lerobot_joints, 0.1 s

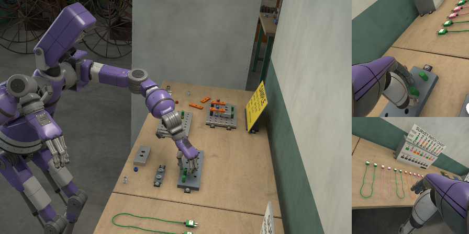R joints 144 93 -76 124 -98 102 -132, 375 -406 318, 0 0 -100, 92 -38 0, 96, tips 15 -12 123, 21 106 124, 4 106 125, -13 107 122. L joints 114 14 -106 56 78 -42 33, 695 22 49, 0 0 -100, -94 35 0, 28, tips 15 -26 124, 23 -69 125, 7 -68 125, -10 -40 66. Torso joints 427. Base. Camera 963 -1136 954, -24 84 -48, 95 31 7
{"right_j1.pos": 143.5, "right_j2.pos": 92.7, "right_j3.pos": -76.2, "right_j4.pos": 124.0, "right_j5.pos": -97.7, "right_j6.pos": 101.5, "right_j7.pos": -131.8, "right_grip.pos": 100, "right_thumb_x.pos": 15.0, "right_thumb_y.pos": -12.1, "right_thumb_z.pos": 123.1, "right_index_x.pos": 21.1, "right_index_y.pos": 105.7, "right_index_z.pos": 124.2, "right_middle_x.pos": 4.0, "right_middle_y.pos": 106.3, "right_middle_z.pos": 125.3, "right_ring_x.pos": -12.5, "right_ring_y.pos": 106.7, "right_ring_z.pos": 121.6, "left_j1.pos": 114.4, "left_j2.pos": 13.6, "left_j3.pos": -105.8, "left_j4.pos": 56.5, "left_j5.pos": 78.2, "left_j6.pos": -42.0, "left_j7.pos": 32.5, "left_grip.pos": 29, "left_thumb_x.pos": 14.8, "left_thumb_y.pos": -25.7, "left_thumb_z.pos": 124.5, "left_index_x.pos": 23.4, "left_index_y.pos": -68.5, "left_index_z.pos": 125.1, "left_middle_x.pos": 6.5, "left_middle_y.pos": -68.1, "left_middle_z.pos": 125.5, "left_ring_x.pos": -9.8, "left_ring_y.pos": -40.1, "left_ring_z.pos": 65.8, "t1.pos": 427.4, "forward.pos": 0.0, "left.pos": 0.0, "turn_left.pos": 0.0}

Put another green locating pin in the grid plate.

{"right_j1.pos": 143.5, "right_j2.pos": 92.7, "right_j3.pos": -76.2, "right_j4.pos": 123.9, "right_j5.pos": -97.7, "right_j6.pos": 101.5, "right_j7.pos": -131.8, "right_grip.pos": 100, "right_thumb_x.pos": 14.9, "right_thumb_y.pos": -12.0, "right_thumb_z.pos": 123.1, "right_index_x.pos": 21.1, "right_index_y.pos": 105.6, "right_index_z.pos": 124.3, "right_middle_x.pos": 3.9, "right_middle_y.pos": 106.3, "right_middle_z.pos": 125.3, "right_ring_x.pos": -12.6, "right_ring_y.pos": 106.7, "right_ring_z.pos": 121.6, "left_j1.pos": 114.1, "left_j2.pos": 13.6, "left_j3.pos": -105.8, "left_j4.pos": 56.4, "left_j5.pos": 77.9, "left_j6.pos": -41.8, "left_j7.pos": 32.7, "left_grip.pos": 29, "left_thumb_x.pos": 14.9, "left_thumb_y.pos": -25.3, "left_thumb_z.pos": 124.5, "left_index_x.pos": 23.3, "left_index_y.pos": -68.6, "left_index_z.pos": 125.0, "left_middle_x.pos": 6.6, "left_middle_y.pos": -68.6, "left_middle_z.pos": 125.5, "left_ring_x.pos": -9.8, "left_ring_y.pos": -40.3, "left_ring_z.pos": 65.5, "t1.pos": 427.5, "forward.pos": 0.2, "left.pos": 0.0, "turn_left.pos": 0.0}
